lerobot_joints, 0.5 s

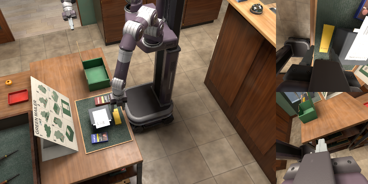R joints 31 75 -13 78 -132 -80 44, 509 -268 132, 5 83 -55, 98 -14 -12, 0. L joints 44 37 36 76 8 29 35, 388 484 64, 9 -1 -100, 99 -7 9, 52. Torso joints 794. Base. Camera 559 1323 1270, -21 -59 -78, -94 33 0
{"right_j1.pos": 31.3, "right_j2.pos": 75.3, "right_j3.pos": -13.4, "right_j4.pos": 78.1, "right_j5.pos": -131.7, "right_j6.pos": -80.1, "right_j7.pos": 43.5, "right_grip.pos": 0, "left_j1.pos": 44.1, "left_j2.pos": 36.6, "left_j3.pos": 35.7, "left_j4.pos": 76.2, "left_j5.pos": 8.5, "left_j6.pos": 28.6, "left_j7.pos": 34.5, "left_grip.pos": 56, "t1.pos": 794.2, "forward.pos": 0.0, "left.pos": 0.0, "turn_left.pos": 0.0}

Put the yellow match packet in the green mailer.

{"right_j1.pos": 31.3, "right_j2.pos": 75.4, "right_j3.pos": -13.5, "right_j4.pos": 78.0, "right_j5.pos": -131.7, "right_j6.pos": -80.1, "right_j7.pos": 43.6, "right_grip.pos": 0, "left_j1.pos": 43.8, "left_j2.pos": 42.8, "left_j3.pos": 34.7, "left_j4.pos": 71.3, "left_j5.pos": 8.4, "left_j6.pos": 28.3, "left_j7.pos": 35.4, "left_grip.pos": 56, "t1.pos": 794.2, "forward.pos": 0.1, "left.pos": -0.1, "turn_left.pos": 0.0}
